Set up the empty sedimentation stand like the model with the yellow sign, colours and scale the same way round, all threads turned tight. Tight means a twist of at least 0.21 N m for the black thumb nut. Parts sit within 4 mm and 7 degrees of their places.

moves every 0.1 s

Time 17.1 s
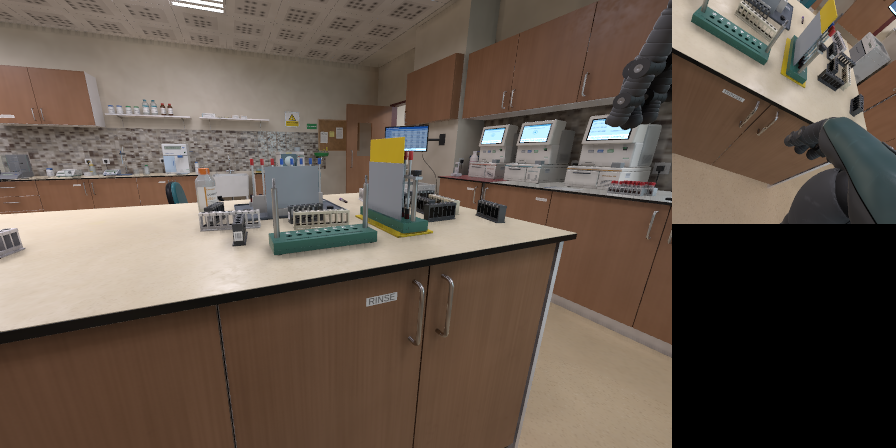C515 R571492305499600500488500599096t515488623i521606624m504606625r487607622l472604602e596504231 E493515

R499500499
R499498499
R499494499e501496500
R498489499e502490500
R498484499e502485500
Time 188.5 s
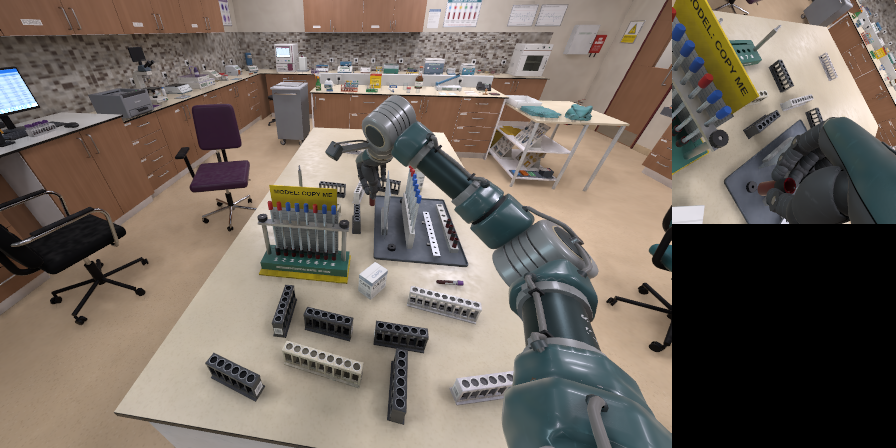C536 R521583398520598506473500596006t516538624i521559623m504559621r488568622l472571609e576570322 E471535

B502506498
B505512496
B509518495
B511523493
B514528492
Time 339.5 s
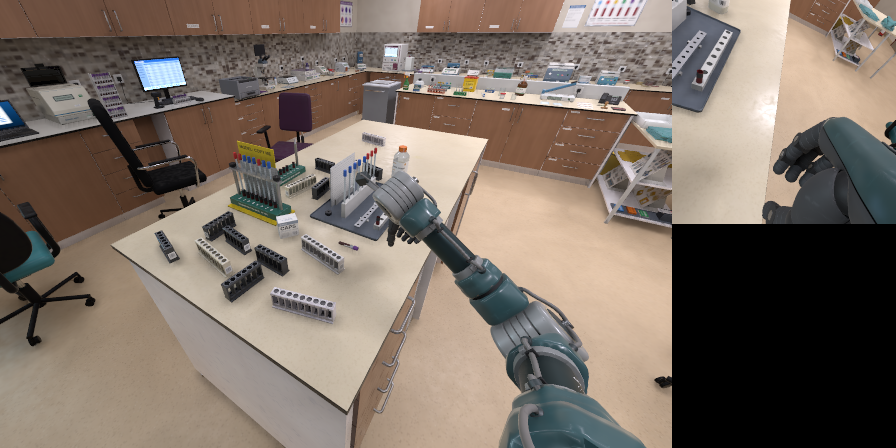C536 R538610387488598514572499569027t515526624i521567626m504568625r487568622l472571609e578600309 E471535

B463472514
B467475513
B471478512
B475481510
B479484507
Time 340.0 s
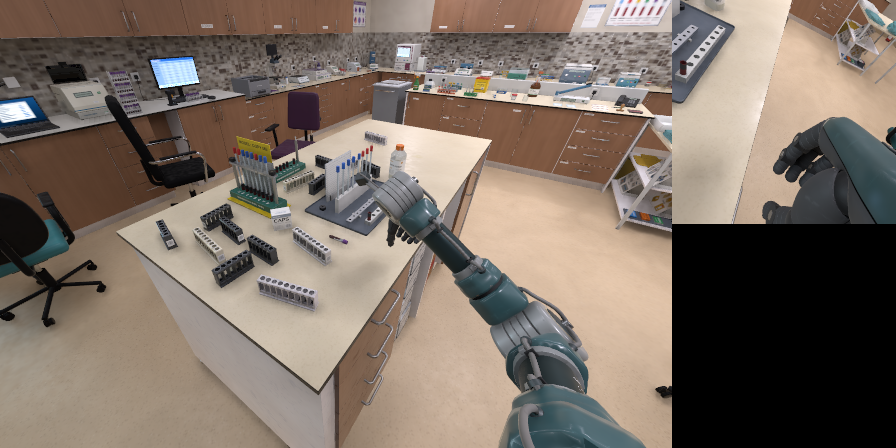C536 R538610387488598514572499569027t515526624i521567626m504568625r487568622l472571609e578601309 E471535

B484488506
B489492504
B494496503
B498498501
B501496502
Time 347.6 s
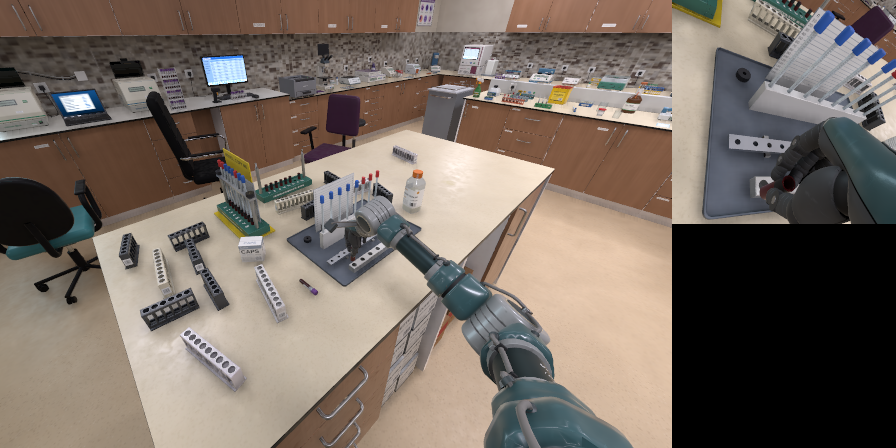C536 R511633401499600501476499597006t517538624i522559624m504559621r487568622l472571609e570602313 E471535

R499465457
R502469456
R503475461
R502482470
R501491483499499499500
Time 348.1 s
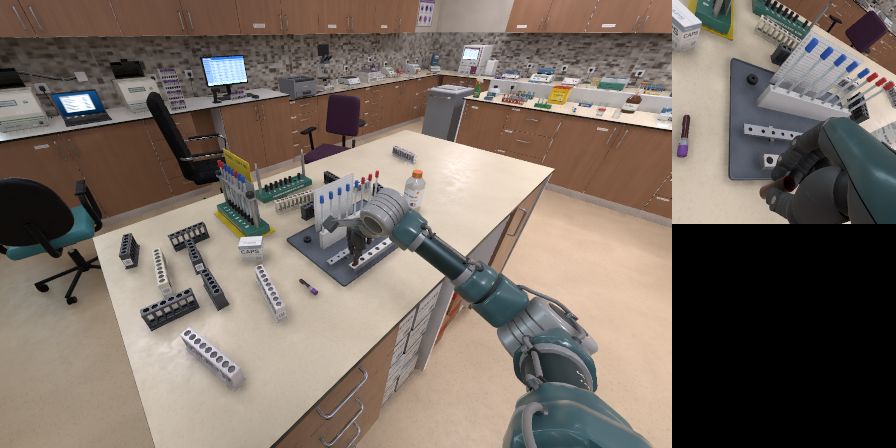C536 R512619381499600501476499597006t517538624i522559624m504559621r487568622l472571609e581598309 E471535

hold
hold
R499499498
B500501500
B499505498
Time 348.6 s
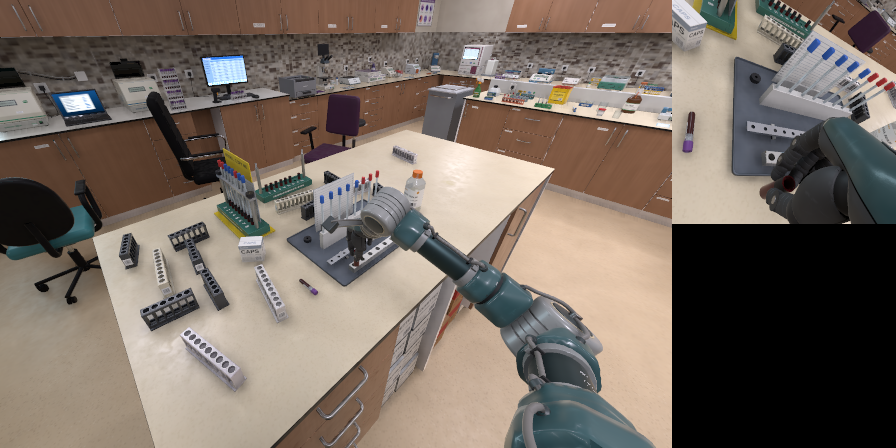C536 R512618379500600500475500597006t517538624i522559624m504559621r487568622l472571609e581597309 E471535

B496514496
B493525492
B490535489
R497498496 B488543486
B487551485
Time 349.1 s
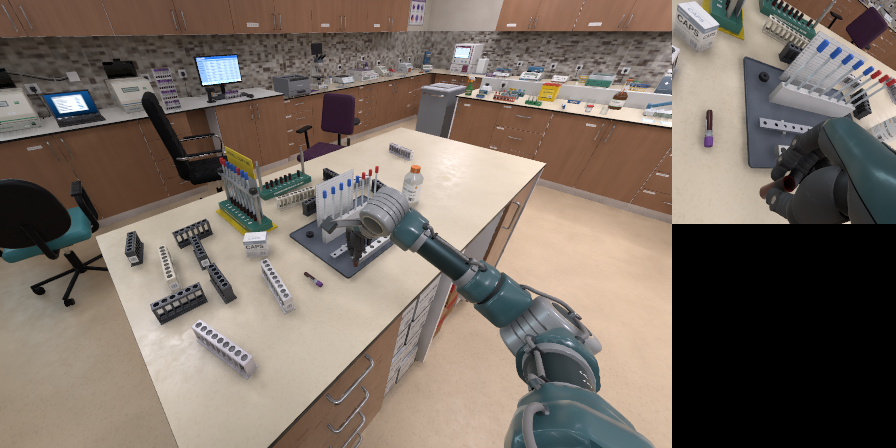C536 R511618379500600500475500597006t517538624i522559624m504559621r487568622l472571609e581597308 E471535

B485557483
B484562481
B483565479
B483567479
B483566479
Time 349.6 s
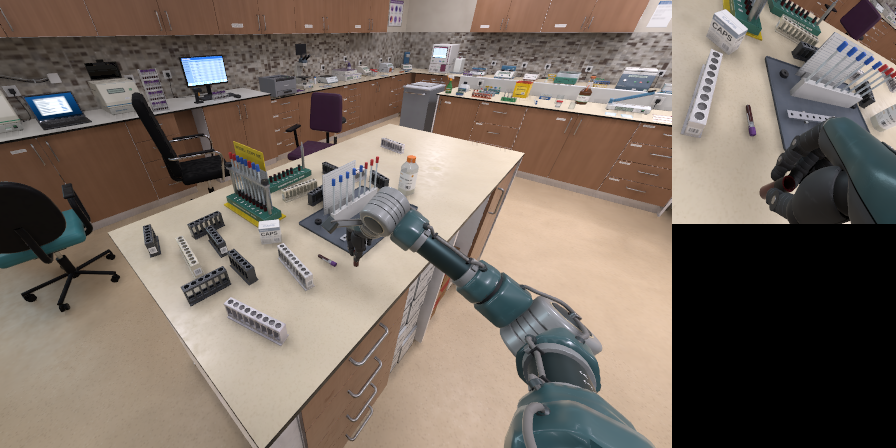C536 R512618379500600500475500597006t517538624i522559624m504559621r487568622l472571609e581597309 E471535

B483565480
B484562481
B485557482
B487551484
B489543486
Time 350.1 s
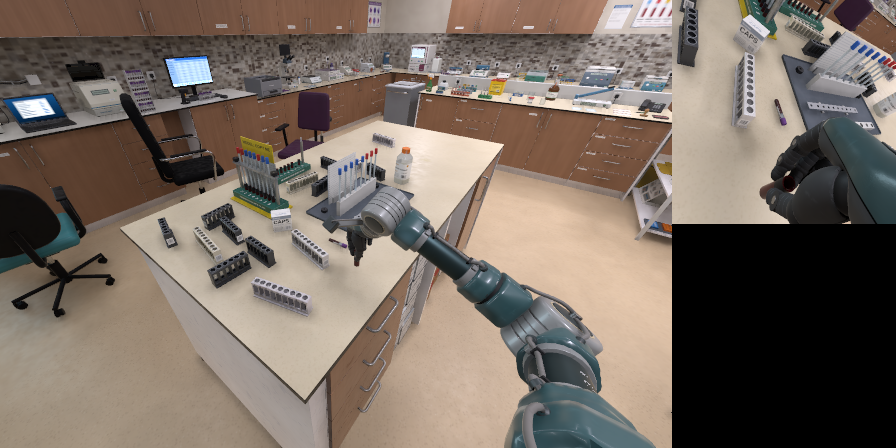C536 R512618380500600500475500597006t517538624i522559624m504559621r487568622l472571609e582597310 E471535

B491535489
B493525492
B496515495
B499506498
B502502499
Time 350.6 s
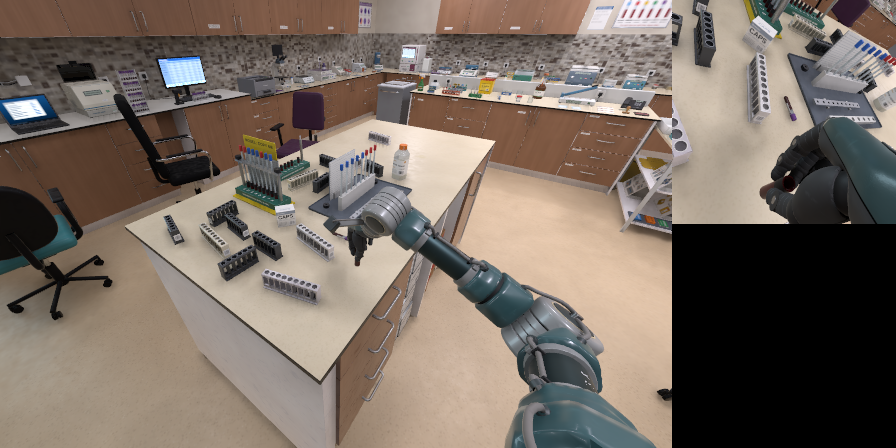C536 R513618380500600500476500597006t517538624i522559624m504559621r487568622l472571609e582597310 E471535

B506504498
B511508496
B515511495
B519514493
B523517492
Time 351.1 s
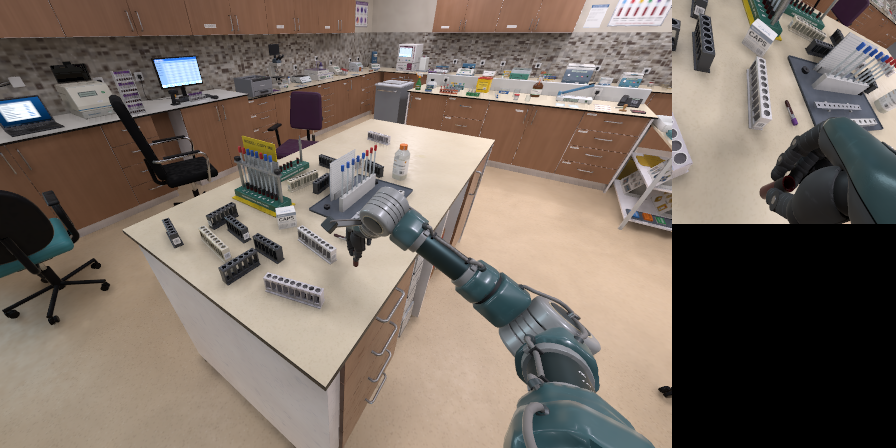C536 R511618380500600500475500597006t517538624i522559624m504559621r487568622l472571609e580598310 E471535

B527520490
B531522489
B534524487
B538526486
B541529485
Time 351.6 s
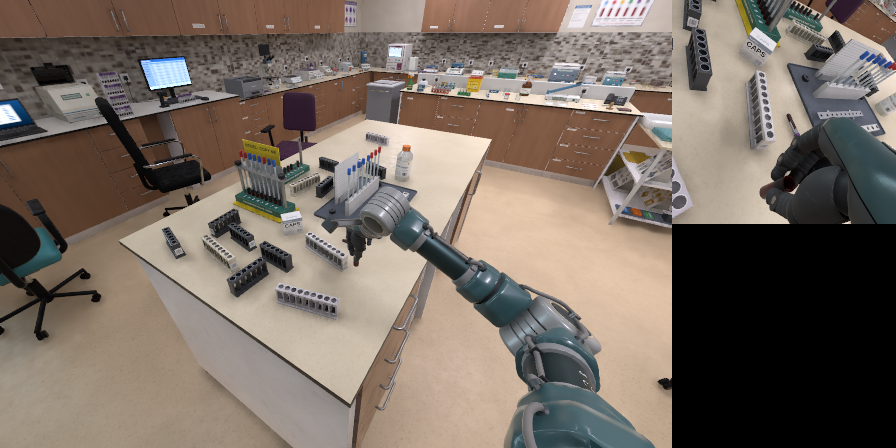C536 R512618380500600500475500597006t517538624i522559624m504559621r487568622l472571609e581598309 E471535

B544531484
B546532483
B549534482
B551536481
B553537481
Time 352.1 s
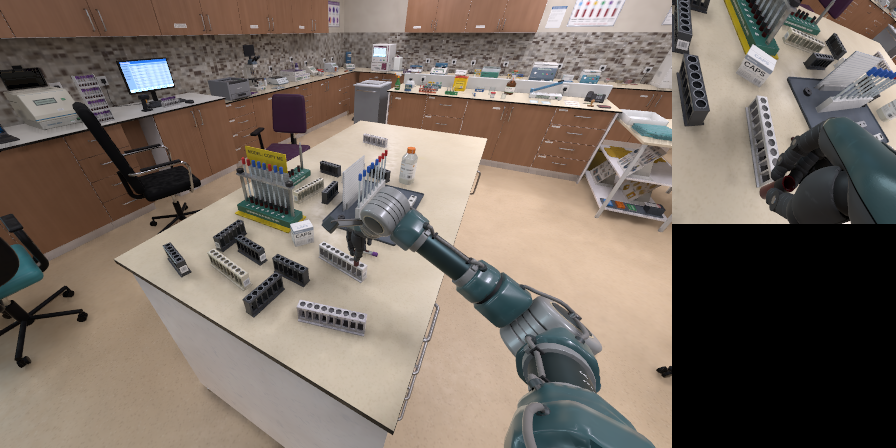C536 R512618380500600500475500597006t517538624i522559624m504559621r487568622l472571609e581598309 E471535

B555538481
B557539480
B557539479
B558540479
B558540479
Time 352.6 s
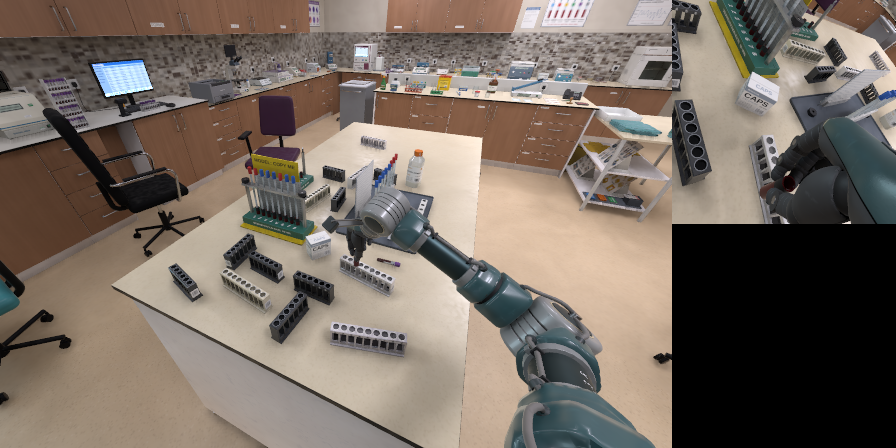C536 R512618380500600500475500597006t517538624i522559624m504559621r487568622l472571609e582597309 E471535

B558540478
B558540479
B557539479
B556539480
B555538480
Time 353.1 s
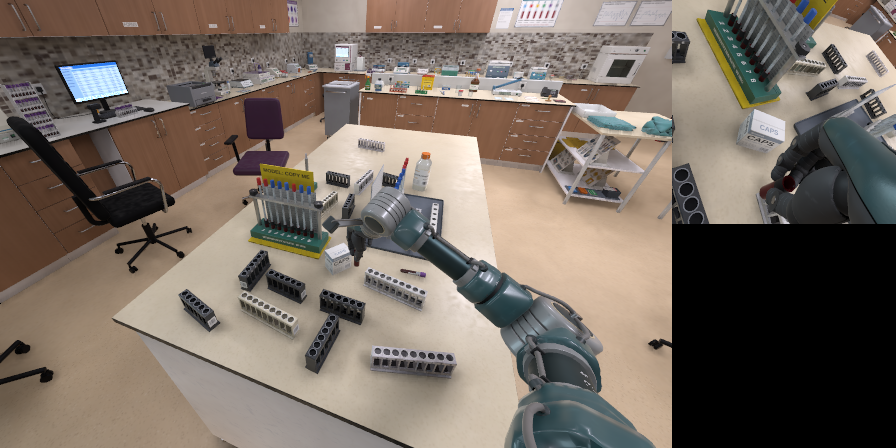C536 R512618380500600500475500597006t517538624i522559624m504559621r487568622l472571609e582597309 E471535

B553537481
B551535481
B549534482
B547533483
B544531484
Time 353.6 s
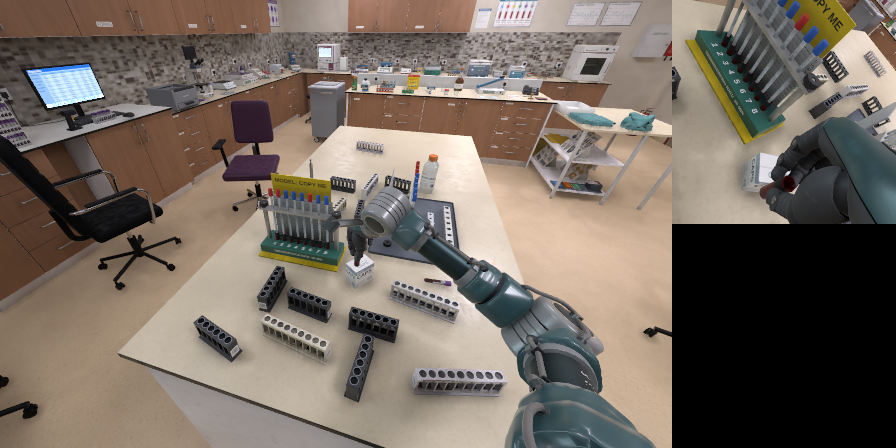C536 R512618380500600500475500597006t517538624i522559624m504559621r487568622l472571609e580597310 E471535

B541529485
B538526486
B534524488
B531522489
B527519490
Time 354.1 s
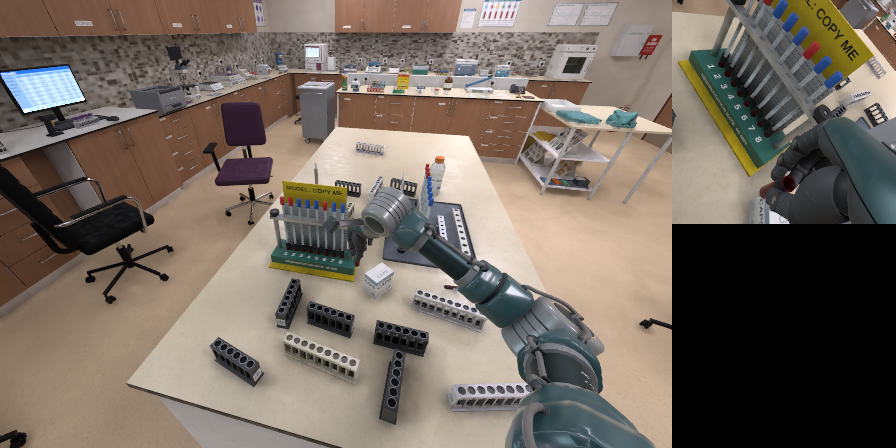C536 R512618379500600500475500597006t517538624i522559624m504559621r487568622l472571609e582597308 E471535

B523516491
B519513493
B515511495
R500499498 B511508496
B506505497
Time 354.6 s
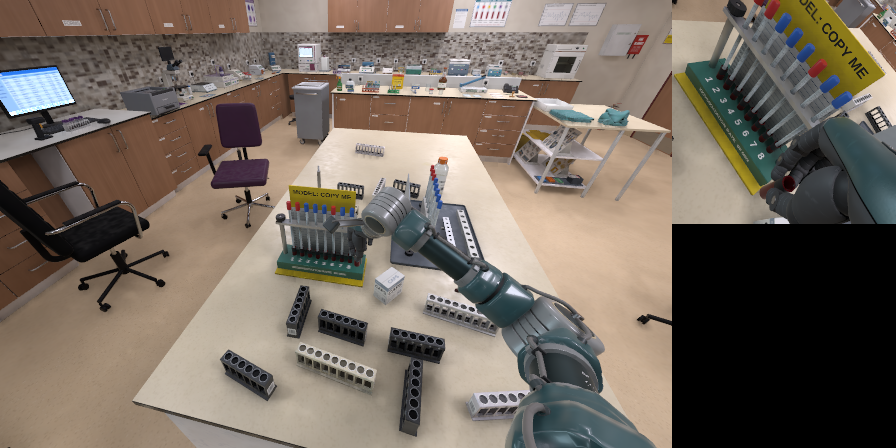C536 R512618379500600500475500597006t517538624i522559624m504559621r487568622l472571609e582597308 E471535

hold
B502503499
B504507498
B507513496
B510518494
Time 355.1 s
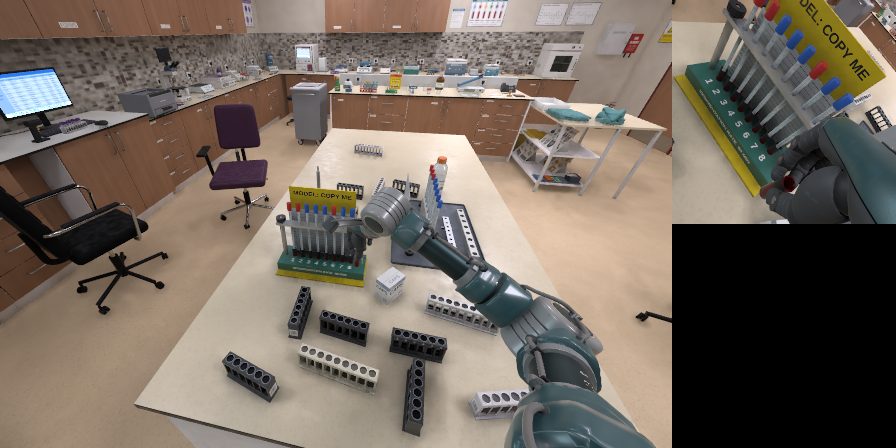C536 R511618380500600500475500597006t517538624i522559624m504559621r487568622l472571609e580598309 E471535

B514524492
B517528491
B519532489
B521536487
B523541486
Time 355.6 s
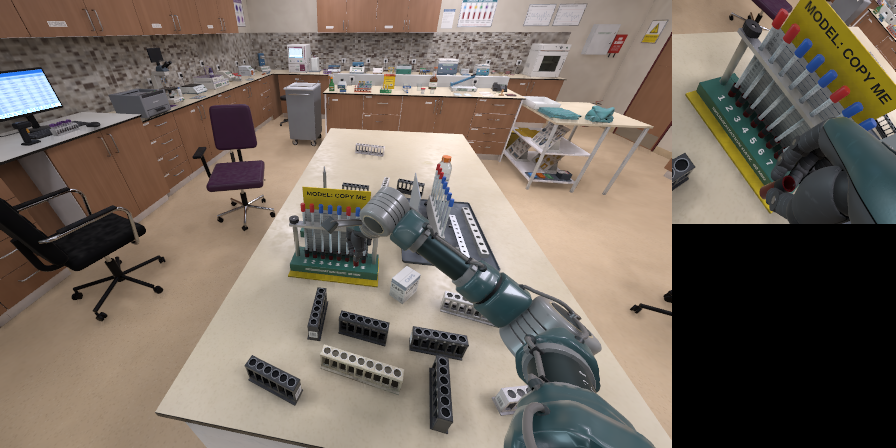C536 R512618380500600500475500597006t517538624i522559624m504559621r487568622l472571609e581598309 E471535

B526545485
B528548484
B530551482
B532554482
B534557481
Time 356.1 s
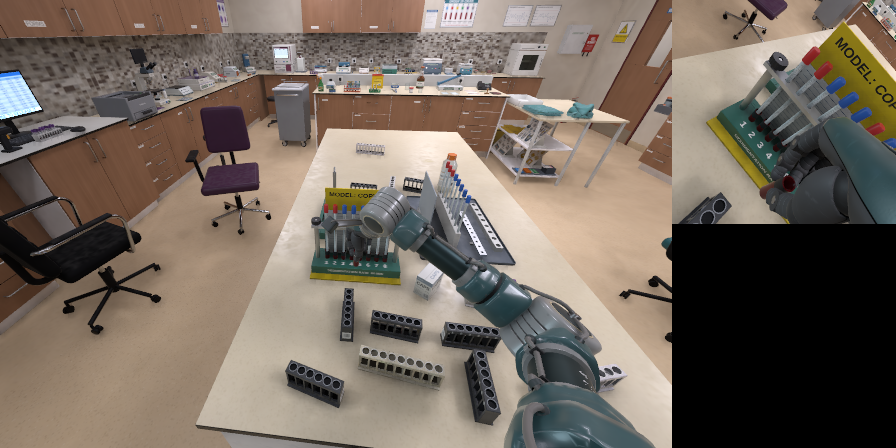C536 R512618380500600500475500597006t517538624i522559624m504559621r487568622l472571609e581598309 E471535

B535559480
B536561479
B537562478
B538564478
B538564478
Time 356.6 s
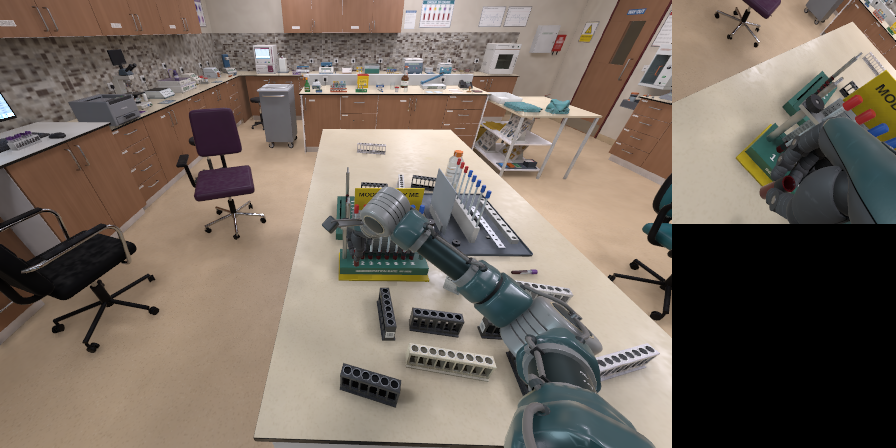C536 R512618380500600500475500597006t517538624i522559624m504559621r487568622l472571609e581597309 E471535

B538565478
B538565478
B538564478
B537563478
B536562479
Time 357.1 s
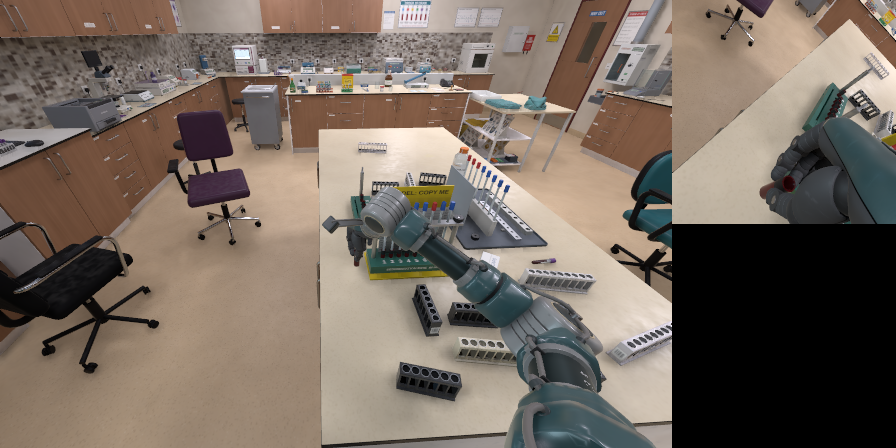C536 R512618380500600500475500597006t517538624i522559624m504559621r487568622l472571609e582597309 E471535

B536560479
B535558480
B533556481
B531553482
B529550483
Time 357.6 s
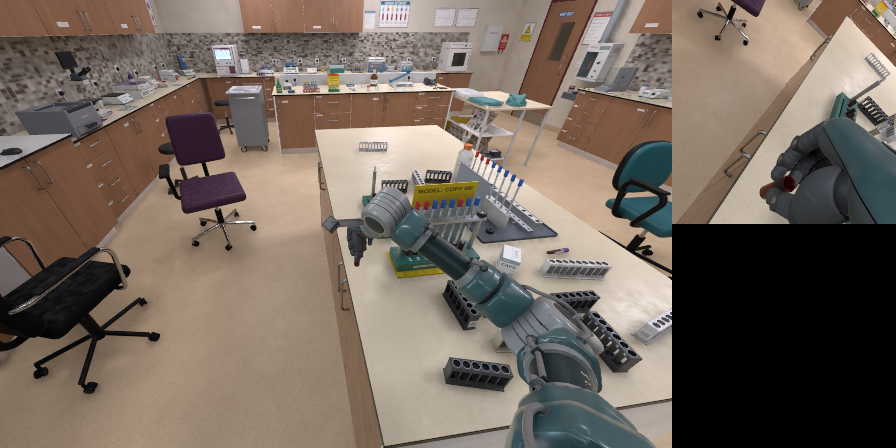C536 R512618380500600500475500597006t517538624i522559624m504559621r487568622l472571609e582597309 E471535

B527546484
B525543485
B523539487
B520535488
B517530490
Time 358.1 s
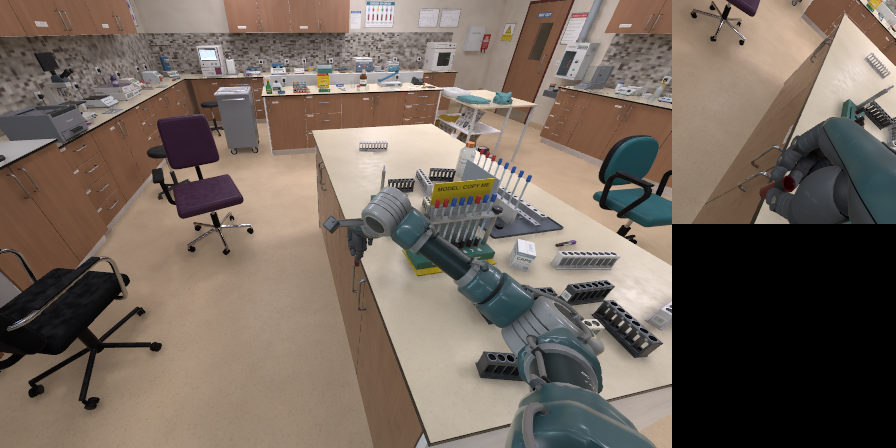C536 R512618380500600500475500597006t517538624i522559624m504559621r487568622l472571609e582597309 E471535

B515526491
B512521493
B509516494
B506511496
B503506498
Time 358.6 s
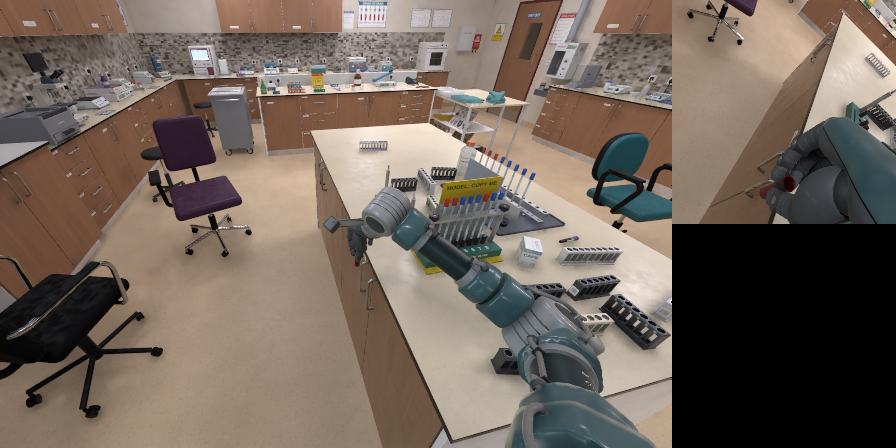C536 R513618380500600500475500597006t517538624i522559624m504559621r487568622l472571609e583597309 E471535

B502501499
B504499499
B510500497
B516500496
B521500494
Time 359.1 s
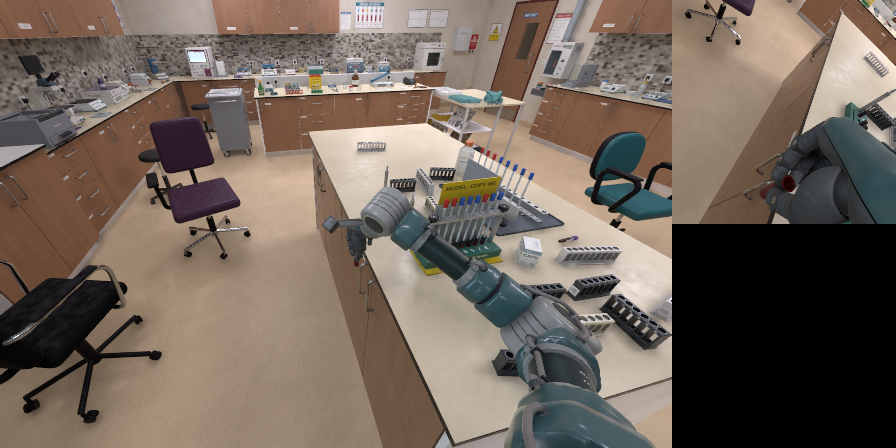C536 R512618380500600500475500597006t517538624i522559624m504559621r487568622l472571609e581598310 E471535

B525500493
B530500491
B534499490
B538499489
B542499488
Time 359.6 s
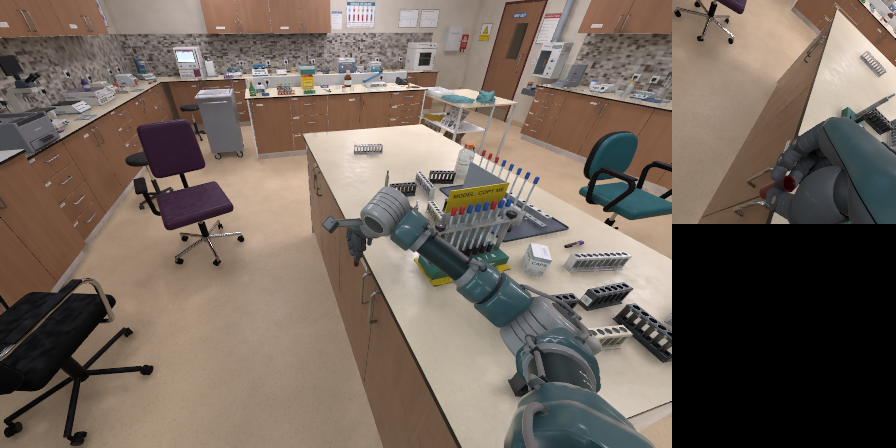C536 R512618380500600500475500597006t517538624i522559624m504559621r487568622l472571609e581598309 E471535

B545500486
B548499485
B550499485
B553499485
B554499484
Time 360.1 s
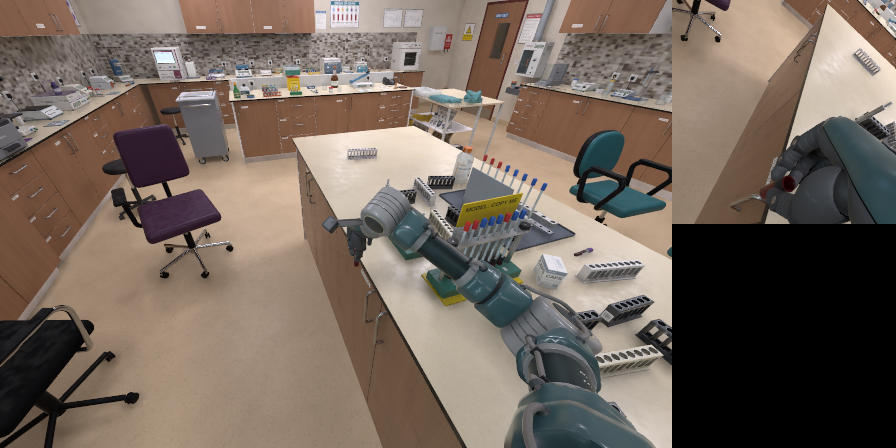C536 R512618380500600500475500597006t517538624i522559624m504559621r487568622l472571609e581597309 E471535

B555499483
B556499483
B556499483
B556498484
B555499484
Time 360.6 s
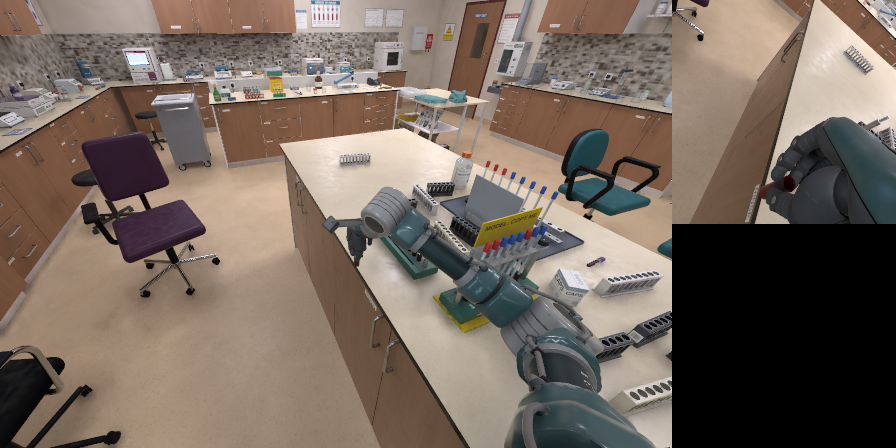C536 R512618380500600500475500597006t517538624i522559624m504559621r487568622l472571609e582597309 E471535

B554499484
B552499484
B549499486
B546499486
B544499487
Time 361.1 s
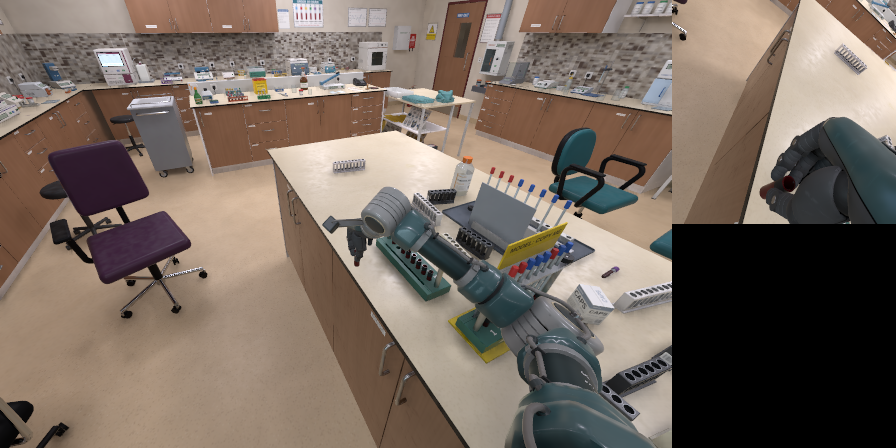C536 R512618379500600500475500597006t517538624i522559624m504559621r487568622l472571609e582597308 E471535

B541499488
B536499490
B532499491
B528500491
B523500492
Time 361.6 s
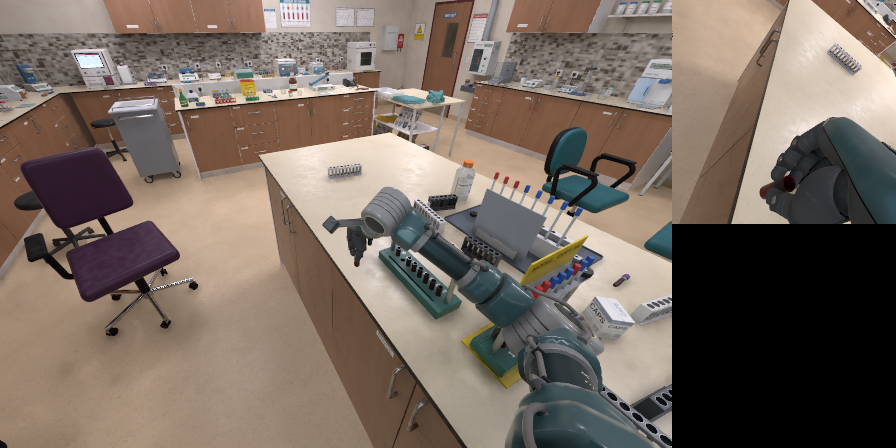C536 R512618379500600500475500597006t517538624i522559624m504559621r487568622l472571609e582597308 E471535

B518500494
B513500497
B508500498
hold
hold
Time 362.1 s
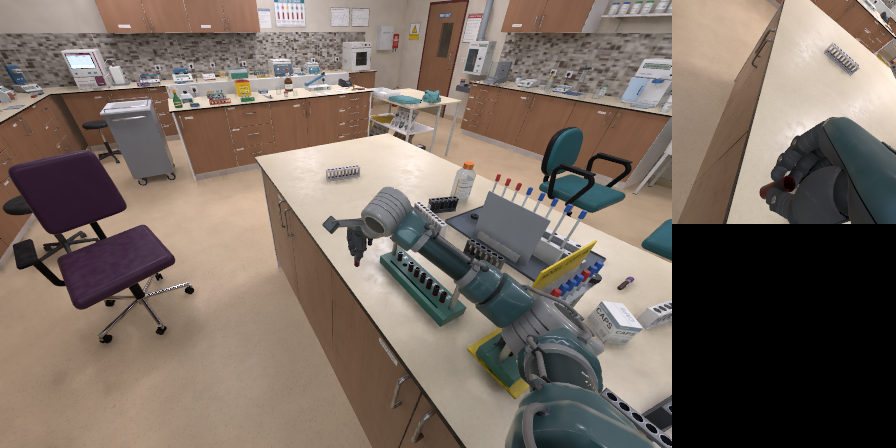C536 R512618379500600500475500597006t517538624i522559624m504559621r487568622l472571609e582597308 E471535

hold
hold
hold
R504497502500505500500
R510495506500510500500
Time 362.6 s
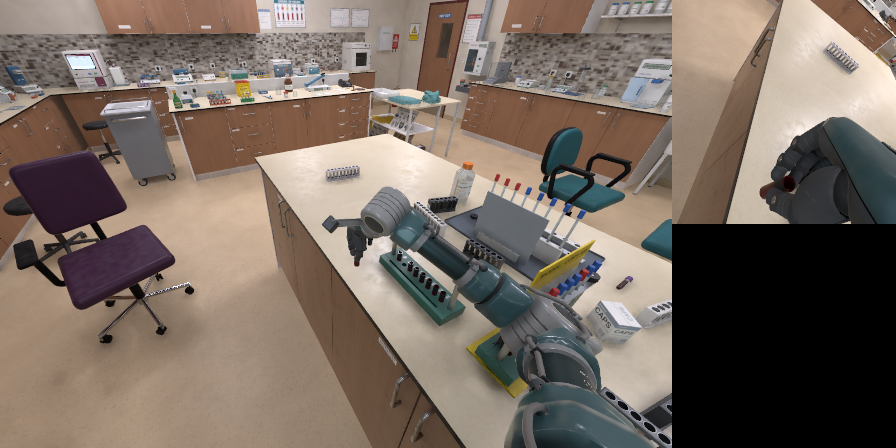C536 R513618380500600500478500598006t517538624i522559624m504559621r487568622l472571609e582597309 E471535

R516499511500515500500
R522506515500518500500
R530514520501523500500
R536519525500526499500
R538523527500527499500
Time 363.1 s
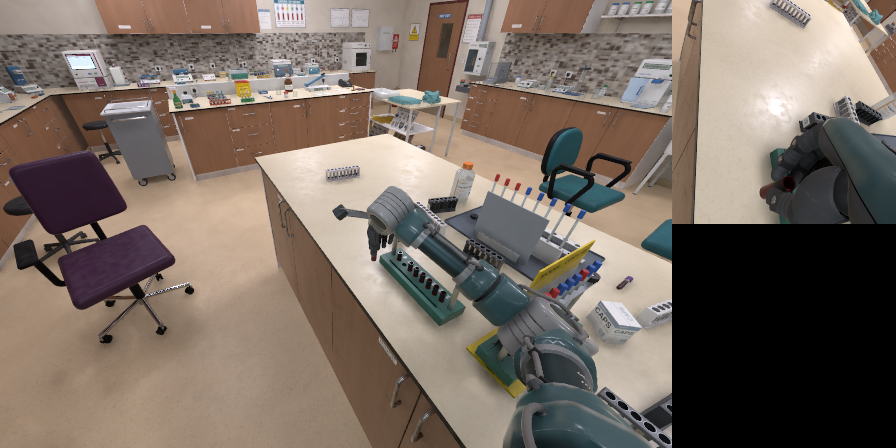C536 R526623390500600499515501599006t517538624i522559624m504559621r487568622l472571609e580599309 E471535

R537524527501527500500
R537525526501527500500
R537524525500526499500
R535525523500524499500
R530524521501522499500
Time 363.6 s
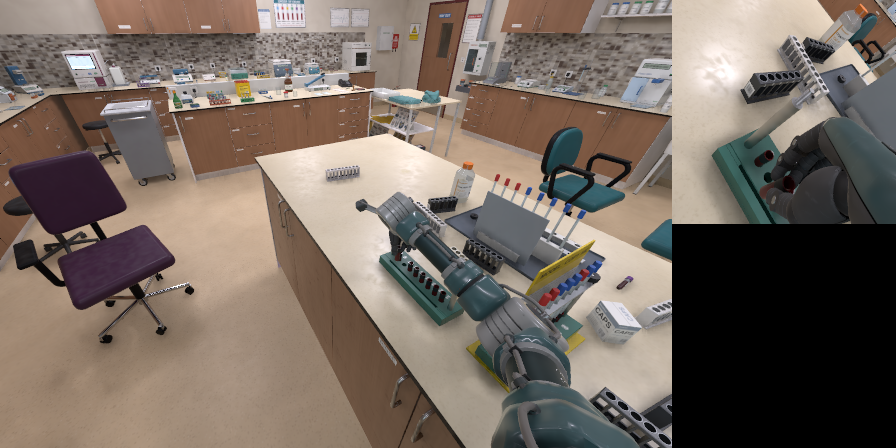C536 R546636405500600499559501581006t517538624i522559624m504559621r487568622l472571609e573602312 E471535

R523521516501517499500
R515516510501511499500
R507509503501505500500
hold
R500499498
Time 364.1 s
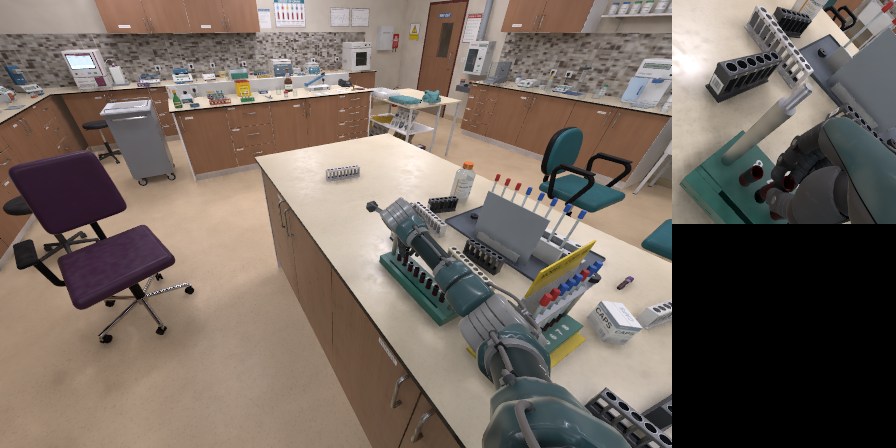C536 R554644410500600500572500569006t517538624i522559624m504559621r487568622l472571609e568602314 E471535

R499499499500500499500
R499499499
hold
R500499498500500501500
R500501497501500503500
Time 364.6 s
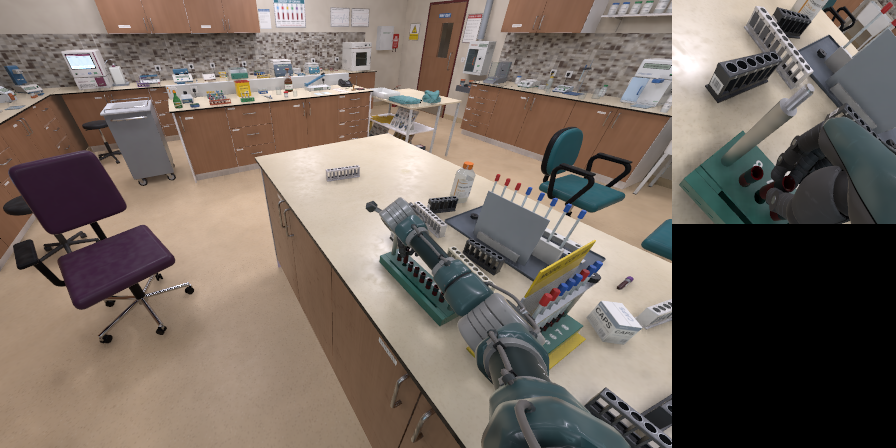C536 R554644410500600500572500569006t517538624i522559624m504559621r487568622l472571609e567602314 E471535

R500503496501500506500
R501504497
R500505498
R499505498
R499505498
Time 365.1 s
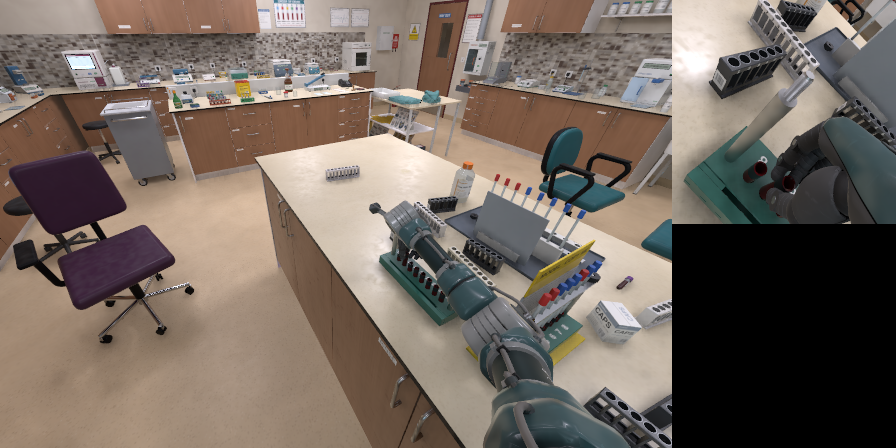C536 R553646410495600500572504569006t517538624i522559624m504559621r487568622l472571609e568604313 E471535

R500505498
R500505498
R499504498
R499504499
R499505499
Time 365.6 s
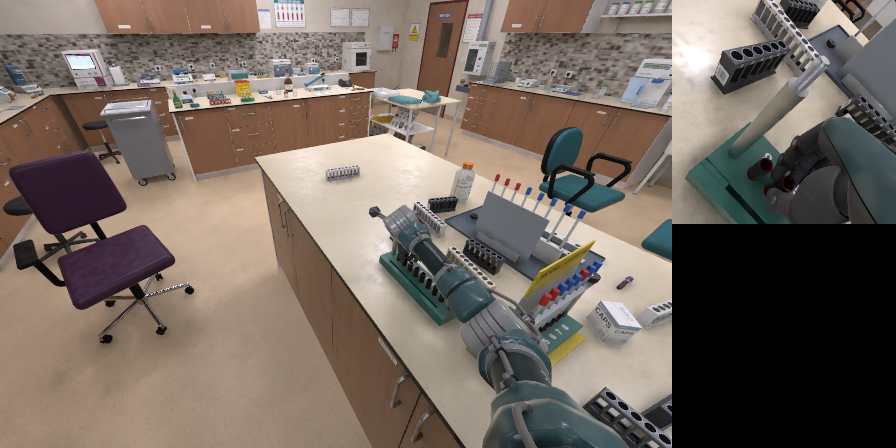C536 R553649410495600500572504569006t517538624i522559624m504559621r487568622l472571609e568605313 E471535

R500504498
R500503498
R500500498
hold
hold
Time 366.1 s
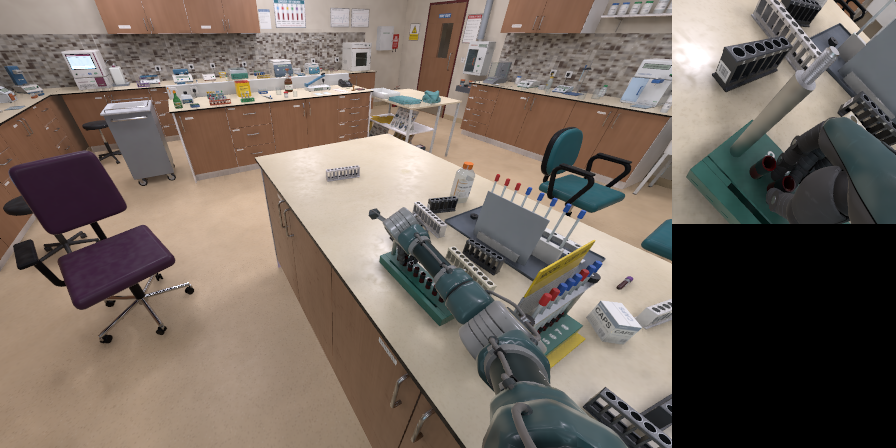C536 R554651410495600501572503569006t517538624i521559624m504559621r487568622l472571609e568605313 E471535

Rt500508497i500496498m500496498
R500498499t500503499i500498499m500499499
Rt500499500i500501500m500501500
R499496498t500499500i500501500r500502500l500502500e501496502
R499492498t500498500i500502500m500502500r500503500l500503500
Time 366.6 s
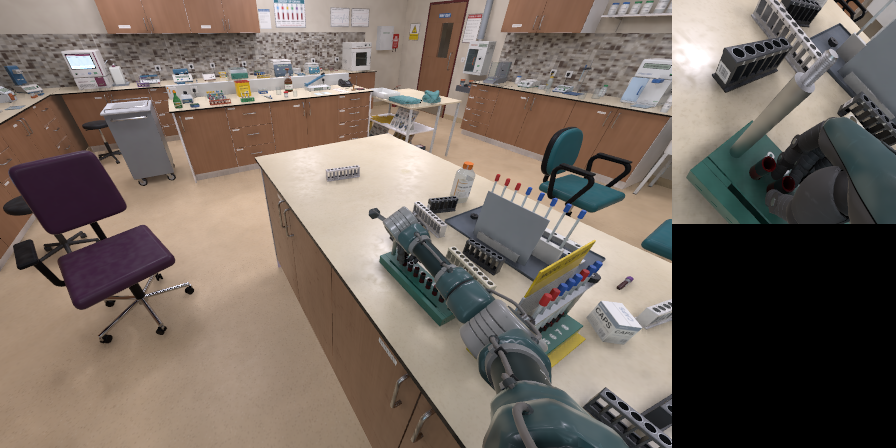C536 R554650410495600500572504569009t516536624i522560624m503560621r487569622l472571609e568605313 E471535

R500487497t500498500i500503500m500503500r500504500l500504500
R498480491t500494500i500506501m500506501r500505500l500505500
R496472484t499491500i500506501m500508503r500502500l500502500
R494464477i499504501m500506503r500499500l500499500
R492459472m500503503r500496500l500497500
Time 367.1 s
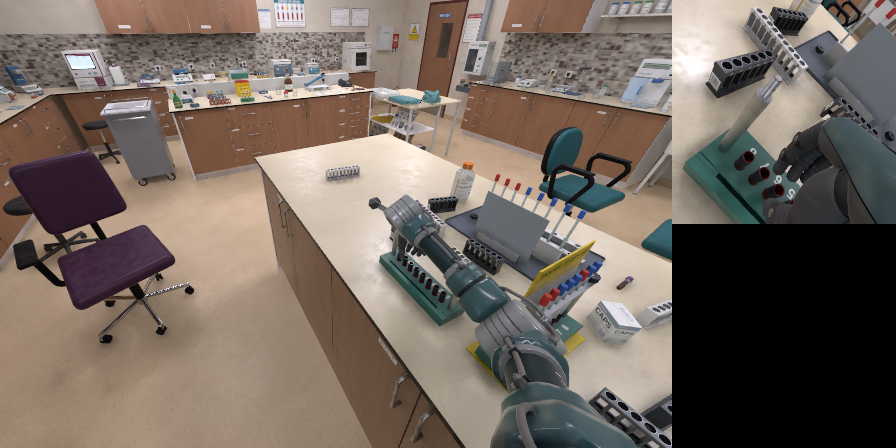C536 R552637403495600501572503569025t516527624i521567625m503569624r487573622l472575609e573602311 E471535

R492457470m501500502r500495500l500496500
R492457470i500501500l500496500e515489497
R492457470e513487499
R492456470
R492457469
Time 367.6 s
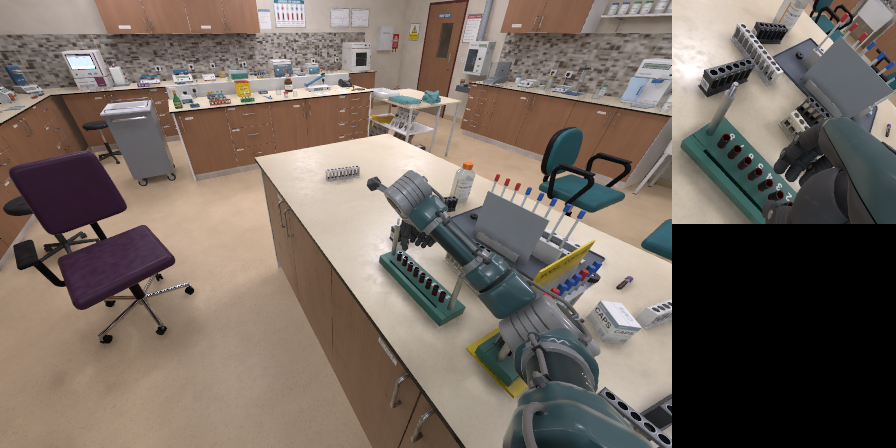C536 R548614388495600501572503569027t515526624i521568625m504568625r487568622l472570609e581597309 E471535

R492458470e509484503
R493464475e513476503
R494473481e516470502
R497485489e512478500
Re506491499
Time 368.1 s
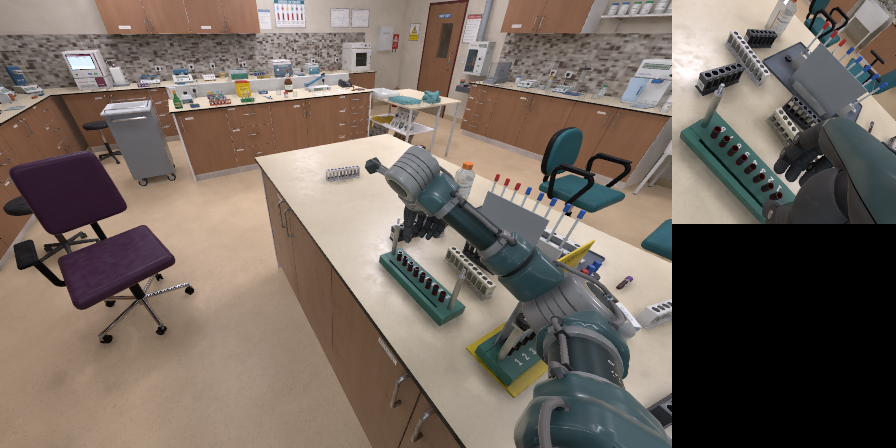C536 R546601379495600501572503569027t515526624i521568625m504568625r487568622l472570609e587586311 E471535

hold
hold
hold
hold
B496500501
B490501503
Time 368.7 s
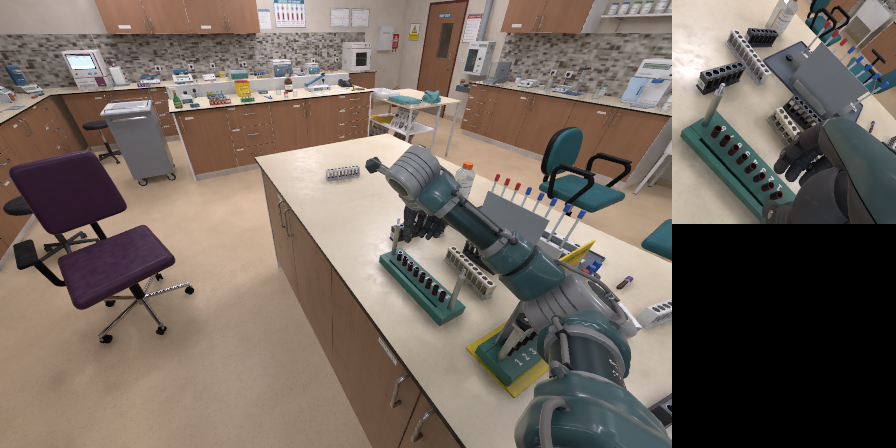C536 R546601379495600500572504569027t515526624i521568625m504568625r487568622l472570609e587586310 E471535

B482502506
B475503508
B468503511
B462504513
B456504515
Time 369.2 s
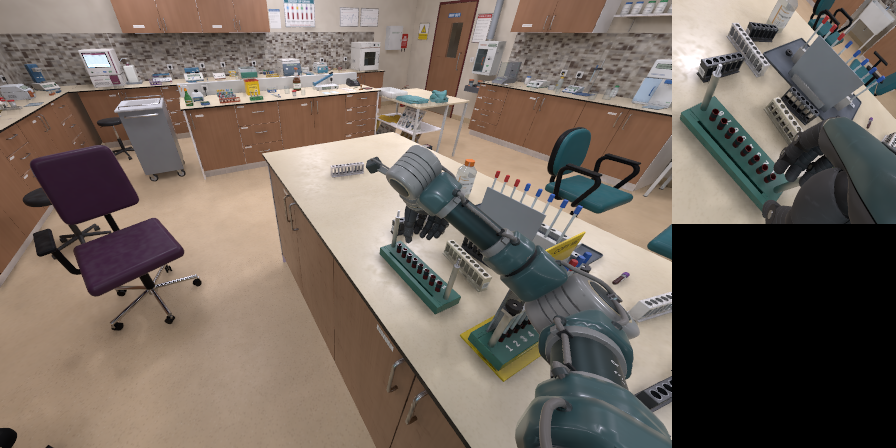C536 R546601378495600500572504569027t515526624i521568625m504568625r487568622l472570609e588585310 E471535

B451505516
B446505518
B441505519
B438505521
B435506522
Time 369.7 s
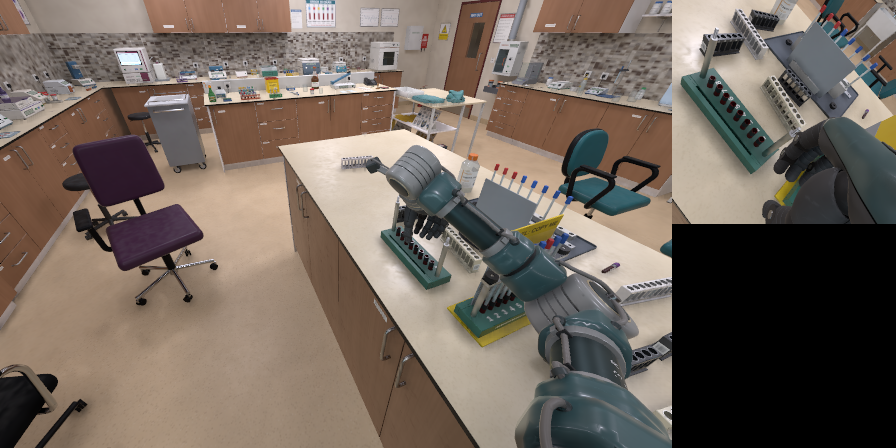C536 R546601378495600500572504569027t515526624i521568625m504568625r487568622l472570609e588585310 E471535

B433506523
B432506523
B431506523
B431506523
B432506523
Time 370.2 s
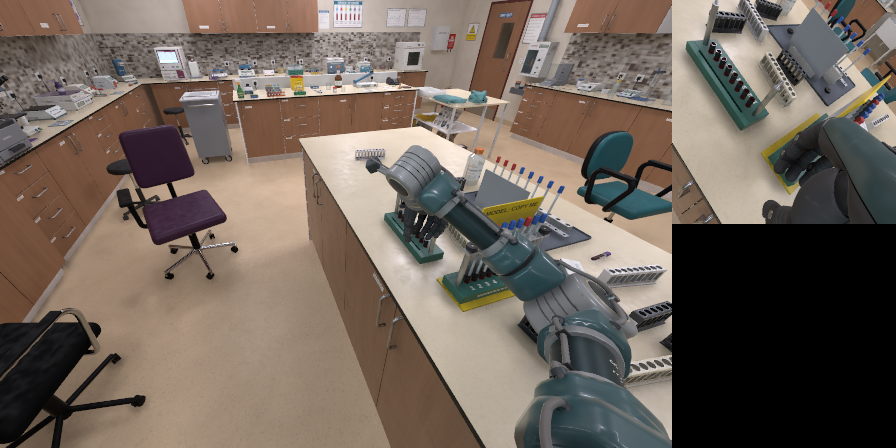C536 R546601379495600500572504569027t515526624i521568625m504568625r487568622l472570609e587586310 E471535

B435505522
B437505521
B440505520
B444505519
B449505517
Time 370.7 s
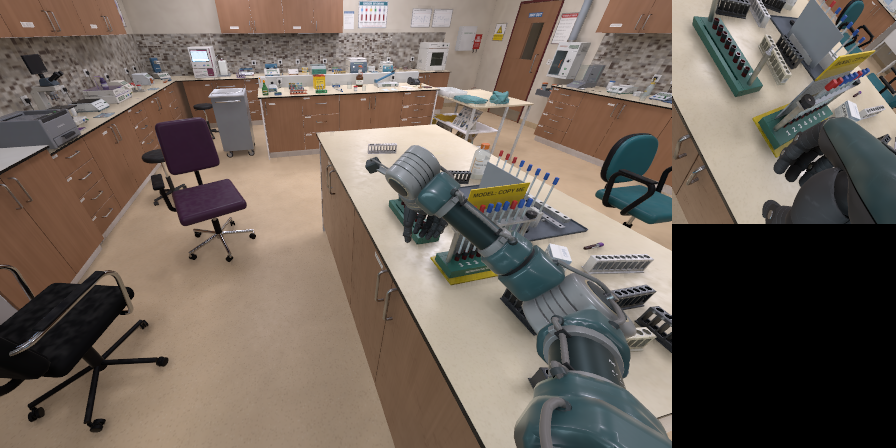C536 R546601379494600500572504569027t515526624i521568625m504568625r487568622l472570609e587586311 E471535

B454505515
B460504513
B466503512
B473503509
B480502507
